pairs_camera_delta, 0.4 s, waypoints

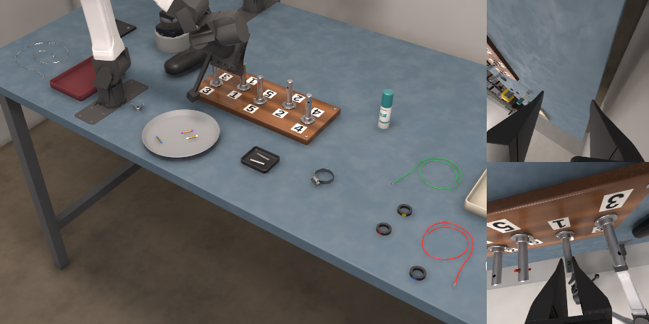R -15 -218 1538, 49 6 87, -79 -38 48, 15. L 275 -478 1785, 11 99 3, 75 -10 65, 75. Camera 905, -3 -76 -65

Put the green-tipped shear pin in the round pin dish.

R: position x=+2 y=-1 z=+3 rotation rx=-0.1 ry=-0.1 rz=+0.3 | L: position x=+0 y=+0 z=+0
